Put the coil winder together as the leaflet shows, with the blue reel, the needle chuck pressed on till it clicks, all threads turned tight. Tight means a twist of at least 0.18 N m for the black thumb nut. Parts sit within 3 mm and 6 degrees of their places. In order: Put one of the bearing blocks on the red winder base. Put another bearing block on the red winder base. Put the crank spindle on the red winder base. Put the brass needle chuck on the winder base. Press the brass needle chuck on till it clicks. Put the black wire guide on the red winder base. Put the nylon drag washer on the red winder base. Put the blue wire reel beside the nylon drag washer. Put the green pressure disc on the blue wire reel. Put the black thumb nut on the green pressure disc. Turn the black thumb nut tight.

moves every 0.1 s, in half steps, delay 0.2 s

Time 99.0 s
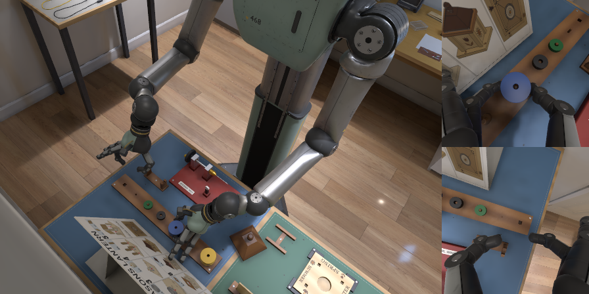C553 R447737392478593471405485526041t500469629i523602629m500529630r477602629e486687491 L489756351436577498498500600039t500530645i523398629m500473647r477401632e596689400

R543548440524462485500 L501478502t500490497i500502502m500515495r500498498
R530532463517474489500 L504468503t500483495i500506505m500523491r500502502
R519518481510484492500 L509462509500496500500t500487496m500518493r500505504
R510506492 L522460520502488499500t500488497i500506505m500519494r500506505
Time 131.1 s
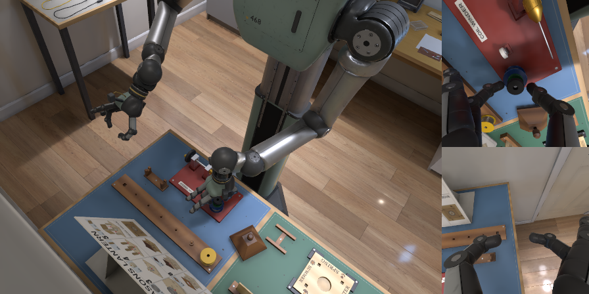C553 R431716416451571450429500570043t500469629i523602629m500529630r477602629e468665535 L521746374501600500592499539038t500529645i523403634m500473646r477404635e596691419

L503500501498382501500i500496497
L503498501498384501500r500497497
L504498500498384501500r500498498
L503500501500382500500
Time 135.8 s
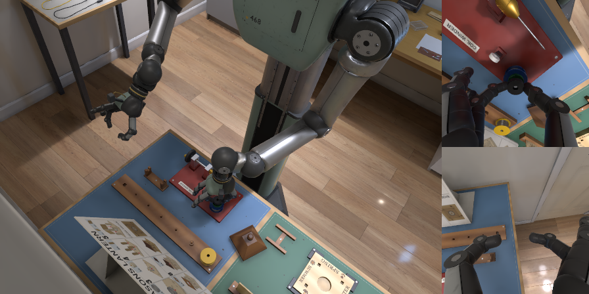C553 R431716416451571450429500570043t500469629i523602629m500529630r477602629e468665535 L521747374500600499598500479022t500521644i523422645m500481646r477421645e593690420

L503498501500548500500
hold
hold
Lt500479491m500532484
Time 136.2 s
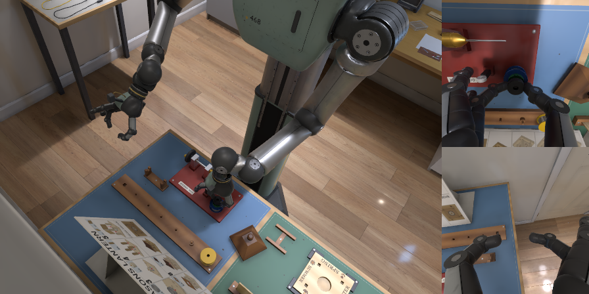C553 R430716416451571450429500570043t500469629i523602629m500529630r477602629e468665535 L521747374500600499573499431022t500521644i523422645m500482646r477422645e590690421

L503498501500498500500t500492498m500513496
L503498501500496500500t500501500m500500501
L503498501500496500500m500499500
Lt500501500
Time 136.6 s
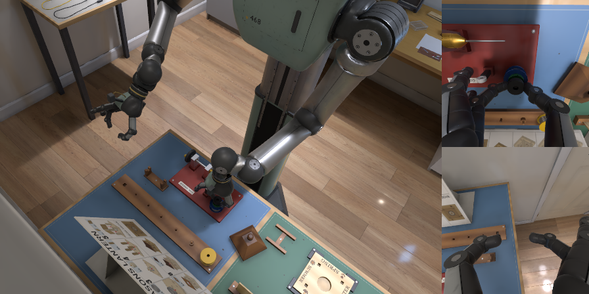C553 R431716416451571450429500570043t500469629i523602629m500529630r477602629e468665535 L521746374500600500573499432024t500522645i523422645m500481646r477422645e589690421

L503498501500490500500m500500499
L503498501500448500500t500502499m500498499
L502500499500404500500t500504499m500496499
L504500498498386501500t500504499m500497500
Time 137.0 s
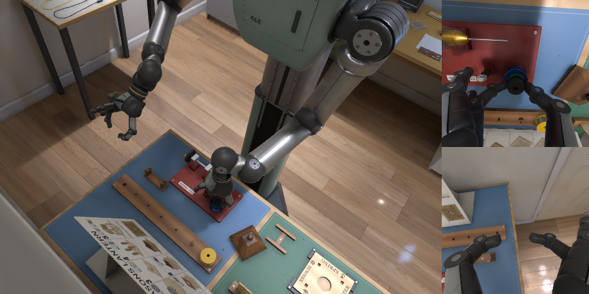C553 R431716416451571450429500570043t500469629i523602629m500529630r477602629e468665535 L521746374501600500580499439028t500524645i523422645m500479646r477422645e590690421

L503498501498384501500t500503500i500497499m500497500r500497499
L503498501500384500500t500501501i500488494r500487493
L502498499500382500500i500486492r500483490
L503500501498382501500i500486492r500484489
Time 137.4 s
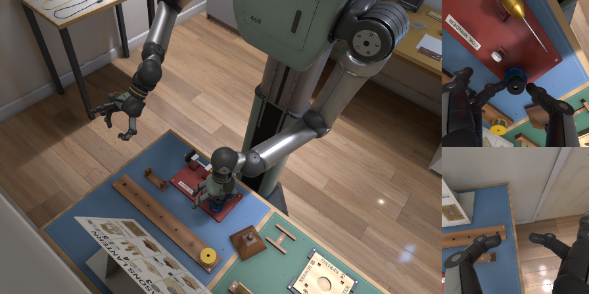C553 R431716416451571450429500570043t500469629i523602629m500529630r477602629e468665535 L521746374501600500595499530035t500528644i523419643m500475646r477418643e596691419

L504500500498382501500i500487491r500488491
L504498500500384500500i500489492m500499501r500492493
L502498499500382500500i500494495
L502498499498384501500r500497497
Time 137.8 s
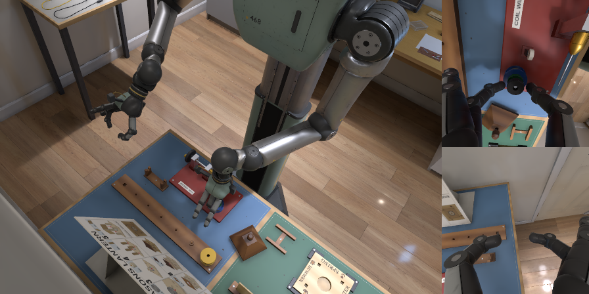C553 R431716416451571450429500570043t500469629i523602629m500529630r477602629e468665535 L521746374501600500536500593036t500528645i523402633m500475646r477401632e601691416

L503500501497384499500i500497497
L503500501500384500500
L503498501500382500500e500500488
L503498501500384500500i500497497
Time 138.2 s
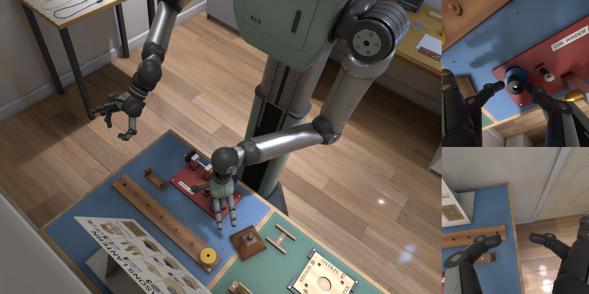C553 R431716416451571450429500570043t500469629i523602629m500529630r477602629e468665535 L521746374501600499460501592037t500528645i523399631m500474647r477398629e602691413

L503498501499382498500
L503500501499386498500
L503500501498384501500
L503498501498384501500
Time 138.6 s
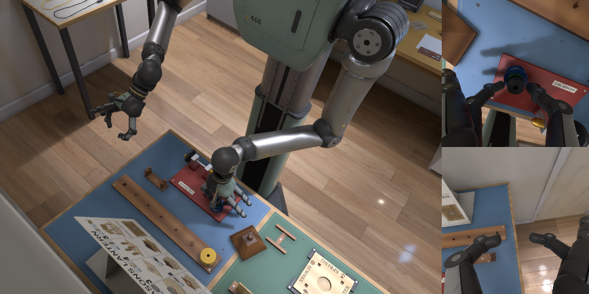C553 R431716416451571450429500570043t500469629i523602629m500529630r477602629e468665535 L521746374501600500401501515037t500528645i523400631m500474647r477398629e602691409

L503498501499394498500
L502498499499432498500
L502500499500476500500
hold
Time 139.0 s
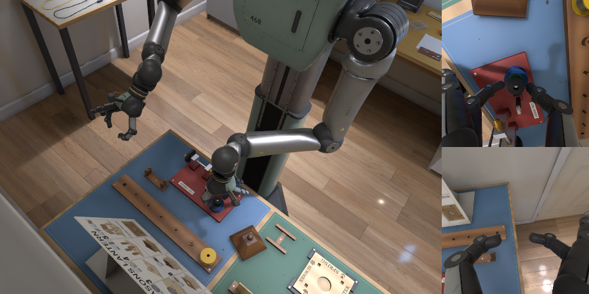C553 R431716416451571450429500570043t500469629i523602629m500529630r477602629e468665535 L521746374501600499415500448037t500528645i523400631m500474647r477398629e601690405

hold
Lt500498500i500498498m500503500
L503498501t500495500m500506500
Lt500495500
Lt500495500m500506500
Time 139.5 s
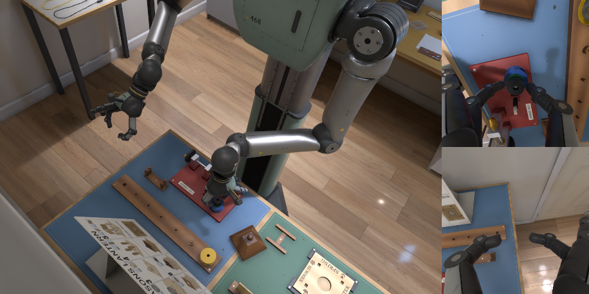C553 R431716416451571450429500570043t500469629i523602629m500529630r477602629e468665535 L521746374500600499417500444036t500528645i523400631m500474647r477398629e601690404

Lt500499500i500497497m500506500
Lt500495498m500508497
Lt500484494i500500499m500523490r500504503
Lt500475489i500503502m500536480r500506505
L501498502500508500500t500473487i500505504m500538478r500506505
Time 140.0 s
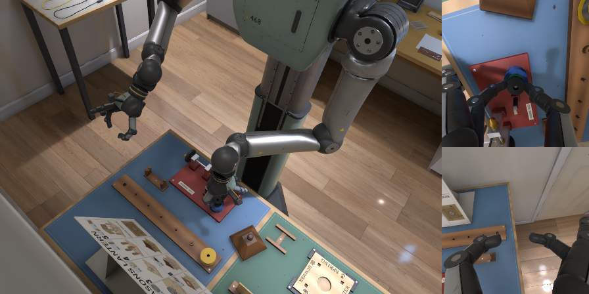C553 R431716416451571450429500570043t500469629i523602629m500529630r477602629e468665535 L521746374501600499417500444026t500524645i523401632m500480647r477398629e601690404

L501498502500550500500t500473488i500505503r500506505
L503498501501594502500i500503502m500538479r500506505
L503496501501614502500i500502501r500507505
L503496501500618500500r500507504
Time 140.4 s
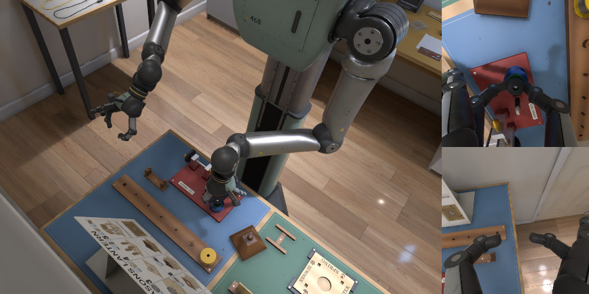C553 R430716416451571450429500570043t500469629i523602629m500529630r477602629e468665535 L521747374501600499409500459023t500522644i523409638m500481646r477404634e601690405

L503498501500618500500i500498499r500507504
L503498501501620502500r500507504
L503496501501618502500r500507504
L503496501501618502500r500507504
